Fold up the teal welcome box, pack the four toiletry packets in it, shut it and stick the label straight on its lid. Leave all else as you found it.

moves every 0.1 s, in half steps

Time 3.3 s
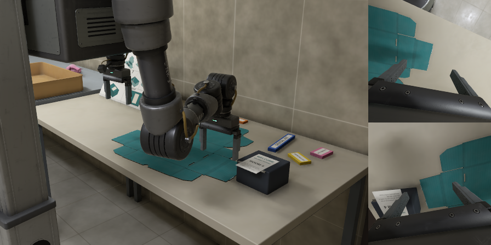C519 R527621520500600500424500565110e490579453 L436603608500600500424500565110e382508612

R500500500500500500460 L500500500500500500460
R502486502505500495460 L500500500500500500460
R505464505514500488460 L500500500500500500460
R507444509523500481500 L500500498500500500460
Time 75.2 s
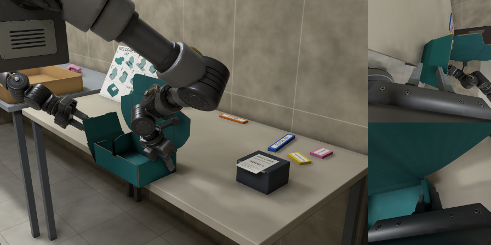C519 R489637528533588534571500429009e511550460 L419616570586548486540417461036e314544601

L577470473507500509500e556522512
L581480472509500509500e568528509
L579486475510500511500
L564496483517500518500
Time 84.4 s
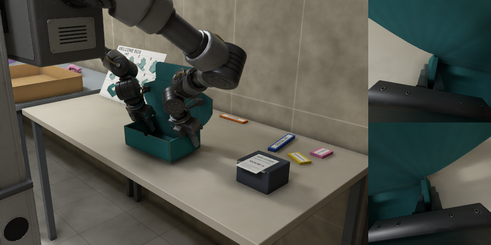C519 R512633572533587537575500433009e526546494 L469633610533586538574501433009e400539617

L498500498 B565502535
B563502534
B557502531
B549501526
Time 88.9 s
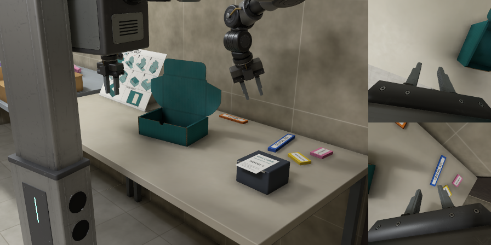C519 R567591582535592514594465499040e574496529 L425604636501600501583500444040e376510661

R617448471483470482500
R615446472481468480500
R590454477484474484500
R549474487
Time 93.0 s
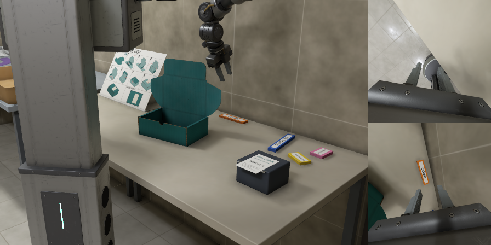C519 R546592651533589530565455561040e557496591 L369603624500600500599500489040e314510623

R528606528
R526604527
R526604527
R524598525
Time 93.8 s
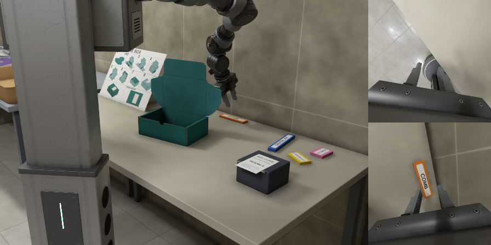C519 R554620658533589530565455561040e549515596 L369604624500600500599500489040e314510623

hold
hold
hold
R500502502
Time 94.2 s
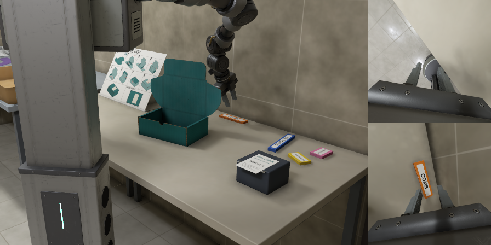C519 R554620658533589531565455561040e550515596 L369604624500600500599500489040e314510623

hold
hold
hold
R507518507500500500460
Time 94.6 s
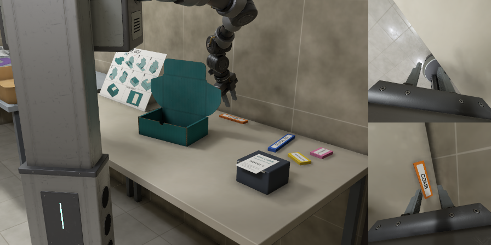C519 R554621658533589531565455561040e549515596 L369603624500600500599500489040e314510623

R514536516
R519550520500498500500
R519550520
R514554514
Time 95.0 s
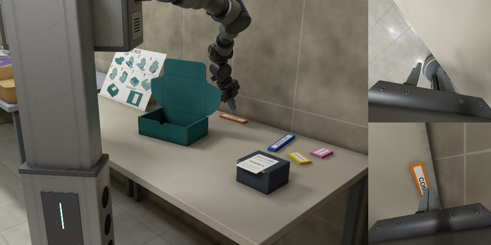C519 R557630662533589531565455562000e544522597 L369604624500600500599500489040e314510623

R509554509
R505542503
R502526502
R500516500
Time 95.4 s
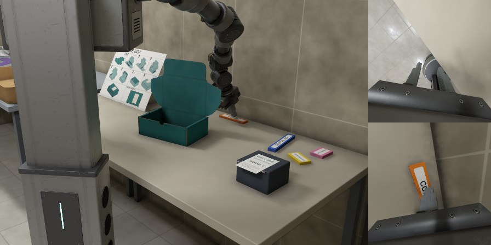C519 R558637663533589531565455562000e538530598 L369604624500600500599500489040e314510623

R497514496
R483510482
R465508467
R453508454
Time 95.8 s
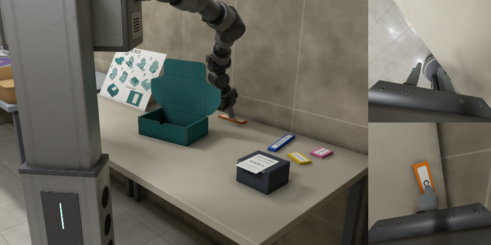C519 R554638660534589532564453561000e540530597 L369604624500600500599500489040e314510623

R453506456
R469492468e516480498
R486476486
R500456500
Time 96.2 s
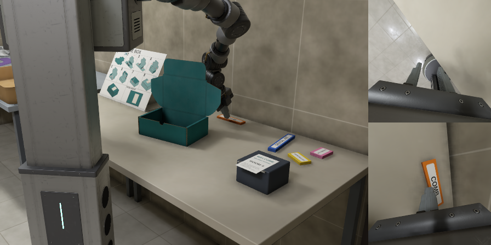C519 R549635655533589531564454561000e544526596 L369604624500600500599500489040e314510623

R500458500
R498470500
hold
hold
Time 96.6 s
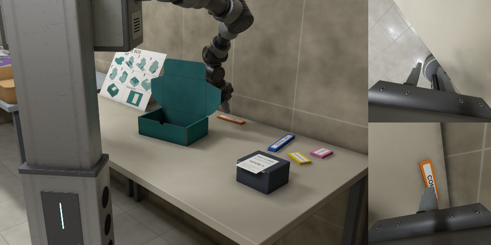C519 R549630655533589531565455561000e546522596 L369603624500600500599500489040e314510623

hold
R516506516502500498500
R535510531503500495500
R546514540505500493500
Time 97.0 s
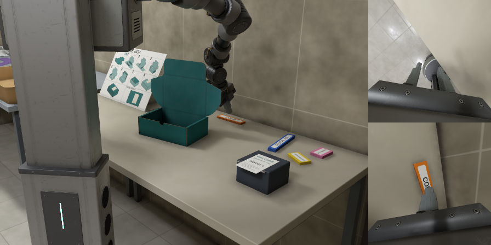C519 R553632658535588532564453561000e545523597 L369603624500600500599500489040e314510623

R546514542505498493500
R539524535505498493500
R532532530
R516530516
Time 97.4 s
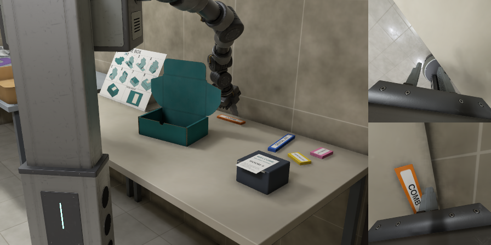C519 R561637665537586534562449560000e538530598 L369604624500600500599500489040e314510623

R505520507
R500514500
R497512496
R488510488498500502500
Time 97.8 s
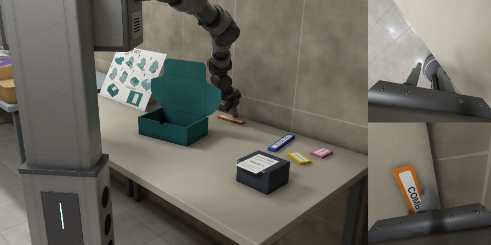C519 R561640665537586535562449560000e535533599 L369604624500600500599500489040e314510623

R475506477495500505500
R465500467490500512500
R458502460482500519500
R456502458479500523500
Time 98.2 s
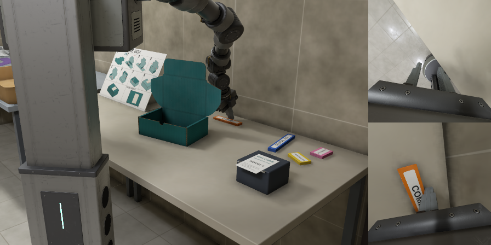C519 R554640659530591528565459564000e538531598 L369603624500600500599500489040e314510623

R458500461479500523500
R472488474483500521500
R491470491486500514500
R503458504490500512500
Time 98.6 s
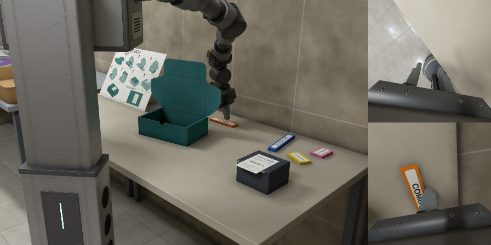C519 R549637655519597518569474567000e541527598 L369604624500600500599500489040e314510623

R505460505491500509500
R505472503
hold
hold
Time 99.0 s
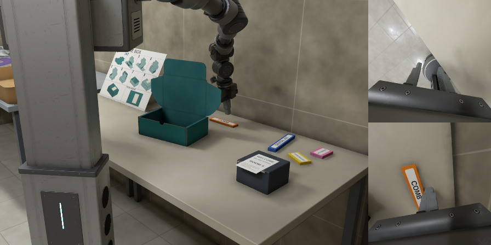C519 R550632655515598515570479568000e542523599 L369604624500600500599500489040e314510623

hold
R493500495495500505540
R488500490491500509540
R484502486490502512540
R486502484490502512540
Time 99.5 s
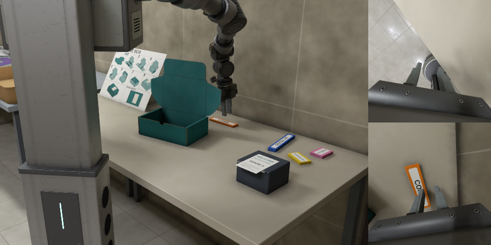C519 R548632654511599510571485569032e541523600 L369604624500600500599500489040e314510623

R486502484490500512527
R488500484490500512500
R486502484490500512500
R486508486489500510500
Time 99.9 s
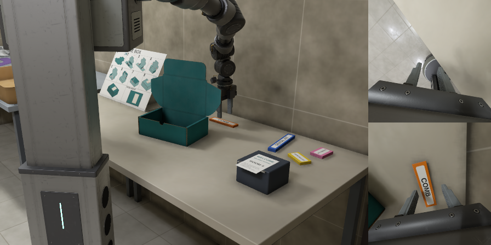C519 R546633651503600503572496569059e539524600 L369603624500600500599500489040e314510623

R491524491493500507500
R495540497
R500542498
R498530500
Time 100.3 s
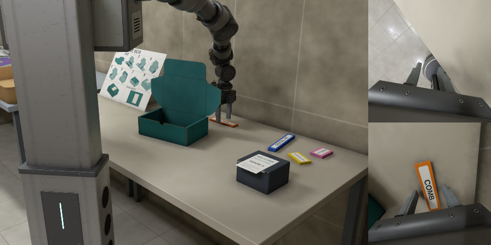C519 R544639650500600500572500569059e533530602 L369604624500600500599500489040e314510623

R500516500
hold
hold
hold
R500500500500500500468
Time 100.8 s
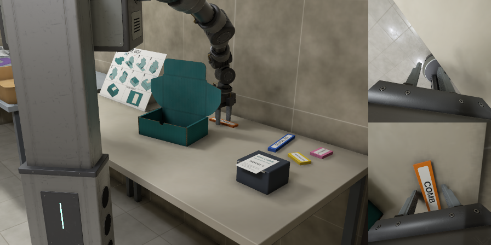C519 R544641650500600500572500569059e531532602 L369604624500600500599500489040e314510623

hold
hold
hold
hold
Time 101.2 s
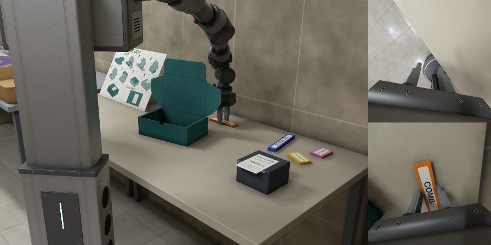C519 R544641650500600500572500569034e531532602 L369604624500600500599500489040e314510623

hold
R500500500500500500492
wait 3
R500494500
R498464500
R492430503
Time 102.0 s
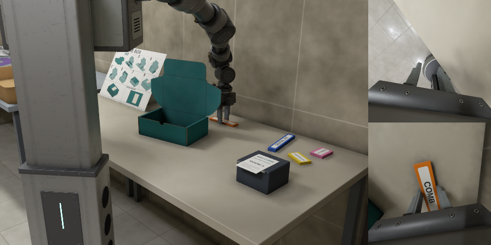C519 R544639650500600500572500569034e533530602 L369604624500600500599500489040e314510623

R477408509500498500500
R460406516500496500500
R439408523498492500500
R423412529498490500500
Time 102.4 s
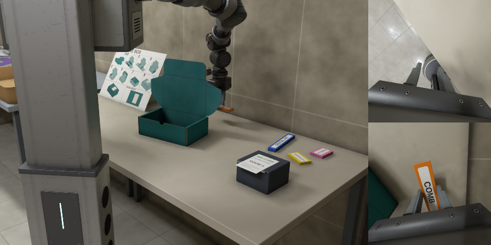C519 R537622652500600501571499571034e541516602 L369603624500600500599500489040e314510623

R410416533498490500500
R406418536500490500500
R400420534500488500500
R400422532498488500500
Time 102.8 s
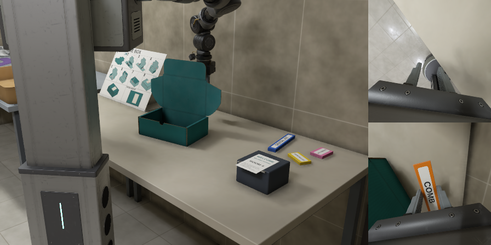C519 R520606659500600501565499576034e536506608 L369604624500600500599500489040e314510623

R397424529498488500500
R393426529500488502500
R393430527500486500500
R390434524500486500500
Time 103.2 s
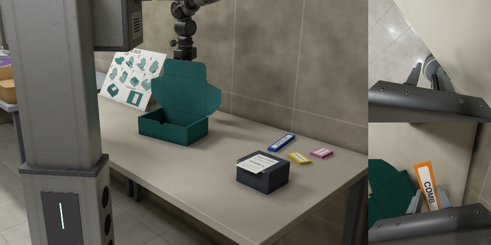C519 R500591665500600500559500581034e524498614 L369604624500600500599500489040e314510623

R387438518500486500500
R385442512500484500500
R381452503498482500500e414456522
R380462493498480500500e418458518
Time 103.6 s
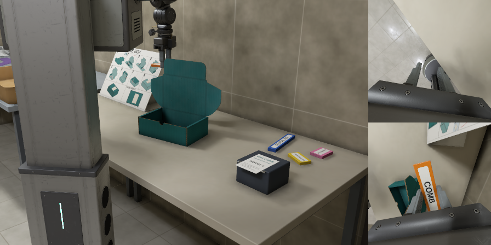C519 R477580667500600500550500587034e509490619 L369604624500600500599500489040e314510623

R382478476500478500500
R387496461500476500500
R397516444500474500500
R411534430500474502500
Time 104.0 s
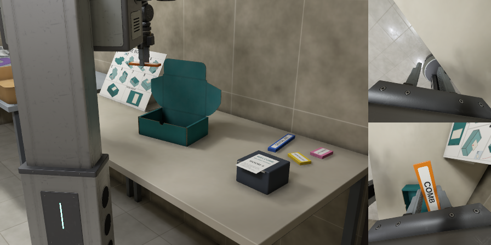C519 R455579661501600500535500594034e496487621 L369604624500600500599500489040e314510623

R426550418500476502500
R437562412500478502500
R446572407498480500500
R455576407500480500500
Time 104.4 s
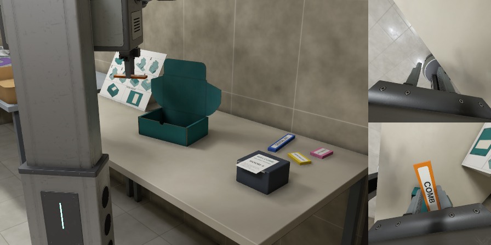C519 R442590644500600500521500598034e492495621 L369604624500600500599500489040e314510623

R458580405500482500500
R463576410500484500500
R475550441498490500500
R488522473
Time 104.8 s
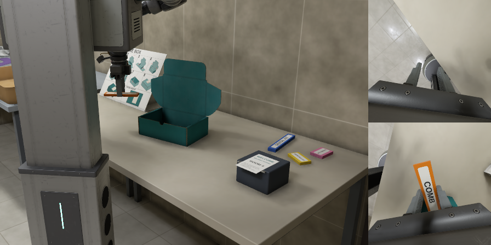C519 R435604628500600500510500599034e488505621 L369604624500600500599500489040e314510623

hold
hold
hold
hold
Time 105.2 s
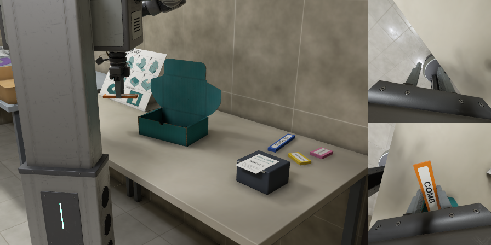C519 R435604628500600500510500599034e488506621 L369604624500600500599500489040e314510623

hold
R502498500
hold
hold
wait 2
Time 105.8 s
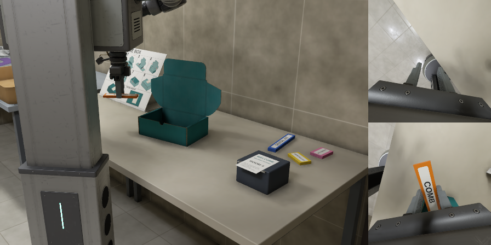C519 R435604628500600500510500599034e488506621 L369604624500600500599500489040e314510623

B500500492
B500500478
B500500462
R506500499 L506498501 B500500449
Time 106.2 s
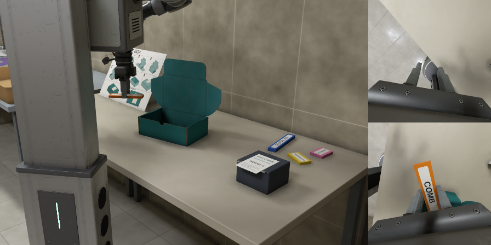C519 R443604626500600500518500598034e494506617 L377604628500600500598500481040e320510629

B500500438
B500500430
L502500500 B500500428
R500500498 B500500427
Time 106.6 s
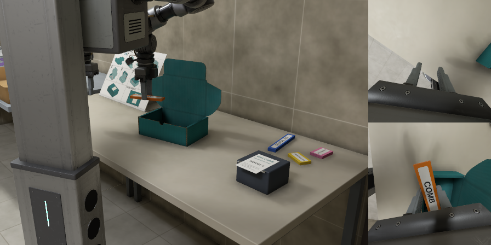C519 R466604619500600500537501593034e512506601 L402604635500600500592500462040e344510647

B500500432
B500500439
B500500449
R498498500 B500500462
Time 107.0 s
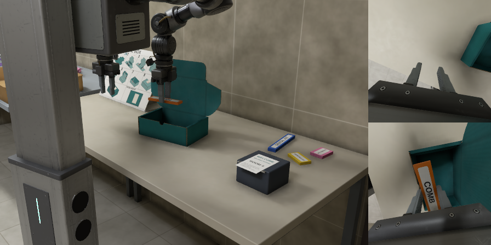C519 R483604610500600500552501585034e526506583 L422604636500600500585500447040e370510659

L496500499 B500500479
hold
R494500503 L494500501
hold
